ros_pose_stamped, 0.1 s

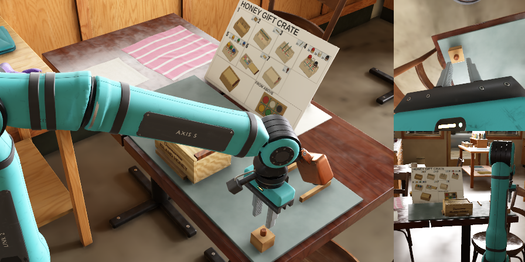R 434 -373 97, 0 1 -100, 33 94 1, 33. Camera -256 -648 934, 65 43 -63, 56 -83 1
pose: {position: {x: 0.4339, y: -0.3728, z: 0.0974}, orientation: {x: 0.168, y: 0.986, z: 0.003, w: 0.001}}
gripper: {position: 0.0330}

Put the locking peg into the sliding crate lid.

pose: {position: {x: 0.4313, y: -0.3784, z: 0.0891}, orientation: {x: 0.168, y: 0.986, z: -0.001, w: 0.000}}
